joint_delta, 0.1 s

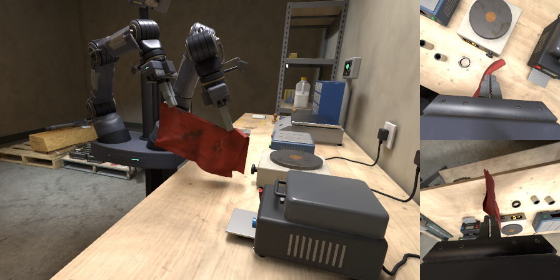R joints -57 60 8 40 -8 73 -22, 380 345 233, 8 43 -90, -99 12 -3, 2. L joints 23 12 1 82 -41 80 -85, 381 526 180, -14 34 -93, 93 37 0, 2. Torso joints 496. Camera 1036 672 321, -92 -28 -27, -30 95 3

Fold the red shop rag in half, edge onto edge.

R525487509577508413489503 L507521496500499476501503
